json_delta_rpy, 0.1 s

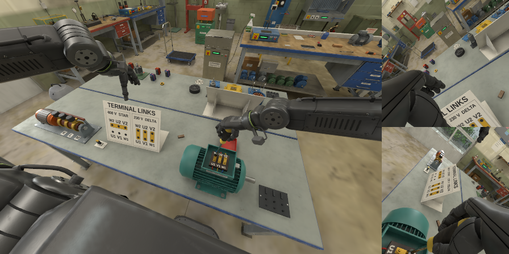R 445 -4 393, -2 5 -100, 26 97 4, 20, tips 12 22 104, 17 50 104, 3 58 104, -11 51 101, -23 53 92. L 444 368 528, 0 0 -100, -98 -21 0, 81, tips 13 10 103, 18 -89 104, 3 -90 105, -11 -90 102, -24 -88 86. Base. Camera 128 24 802, 61 21 -77, 33 -94 0

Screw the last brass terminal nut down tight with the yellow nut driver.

{"right": {"position": {"x": 0.3, "y": 5.2, "z": 0.5}, "rotation": {"roll": -1.2, "pitch": -0.1, "yaw": -6.7}, "grip": 0.06}, "left": {"position": {"x": -0.5, "y": 1.2, "z": -0.2}}}
